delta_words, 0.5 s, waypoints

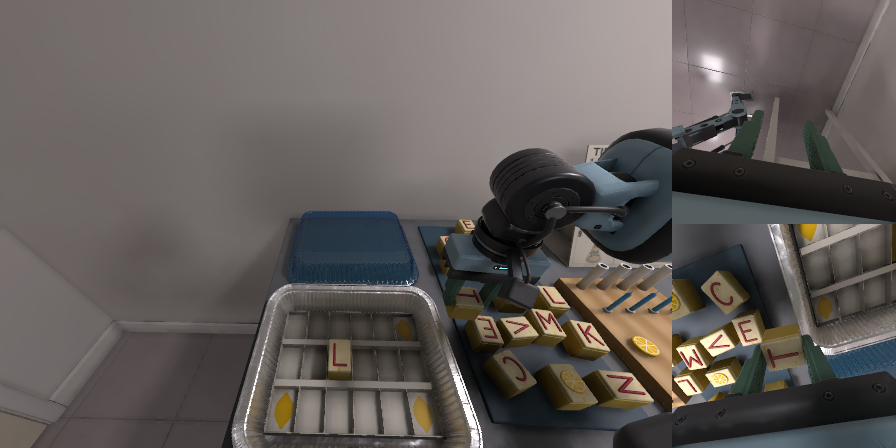R 216 329 216, 0 100 1, -99 0 12, 43. L -415 289 57, 0 100 1, 1 -1 100, 50. Base. Head -10 38. Camera 448, 0 62 78, 100 0 0

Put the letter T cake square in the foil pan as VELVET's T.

R left 38 down 1 near 30 ccw 44 close 1 L right 0
